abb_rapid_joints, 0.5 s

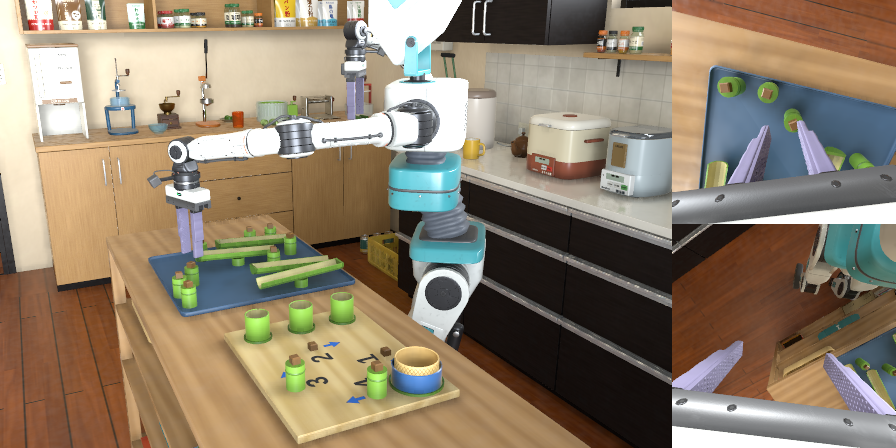R joints 145 63 -105 121 -51 106 -120, 299 -270 374, 0 0 -100, 0 100 0, 128. L joints 90 41 -100 53 -84 82 71, 591 393 106, 0 0 -100, 87 -50 0, 42. Torso joints 387. Base. Camera -137 1858 656, 22 -93 -29, -97 -23 -1
T_ROB_R: MoveAbsJ [144.8,63.3,-105.3,121.3,-51.4,106.3,-119.7], vmax, fine, tool0;
T_ROB_R: g_MoveTo 128.0;
T_ROB_L: MoveAbsJ [89.7,41.2,-100.3,52.9,-83.9,81.6,71.4], vmax, fine, tool0;
T_ROB_L: g_MoveTo 42.4;
Set_torso [387.3];
Set_base [0.0,0.0,0.0];

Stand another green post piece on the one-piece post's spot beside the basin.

T_ROB_R: MoveAbsJ [144.7,63.3,-105.4,121.2,-51.4,106.3,-119.7], vmax, fine, tool0;
T_ROB_L: MoveAbsJ [87.8,37.5,-100.0,48.3,-83.7,80.2,70.6], vmax, fine, tool0;
